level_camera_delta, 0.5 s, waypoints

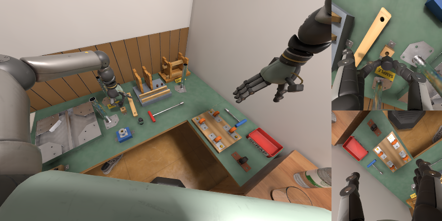R 363 314 310, 0 100 0, -99 0 12, 126, tips 0 -75 145, 23 74 147, 0 74 147, -23 74 147. L -313 569 506, -1 100 1, -53 0 -85, 21, tips 0 21 145, 23 -84 143, 0 -18 147, -23 -81 144. Base. Camera 659, 0 79 61, 100 0 0

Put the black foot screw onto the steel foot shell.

R500499500500500500500i500500500m500500500r500500500 L510460450500485499485t500487495i500496496m500520492r500503501 B500500500
